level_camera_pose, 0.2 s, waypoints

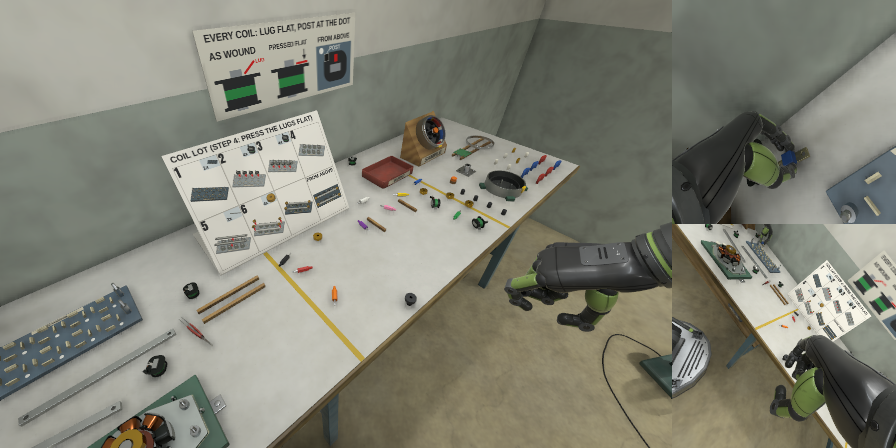R 286 371 230, 0 100 1, -89 -1 46, 17, tips 17 24 107, 17 69 108, 6 43 75, -10 41 67, -22 39 59. L -749 559 289, -1 100 -2, 60 -1 -80, 21, tips 15 -25 124, 24 -57 126, 6 -66 125, -10 -40 66, -22 -39 59. Base. Head 6 41. Camera 1382, 0 66 75, 100 0 0
R572593307500600501411499546017t500500500i500500500m500500500r500500500l500500500 L313640322499600498560499420021t500500500i500500500m500500500r500500500l500500500 B500500500 E500500

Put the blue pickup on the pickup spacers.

Rl501500499 L313635323499600498560499420001t502483496i498505497m500507498r500500497l501499498 E501500
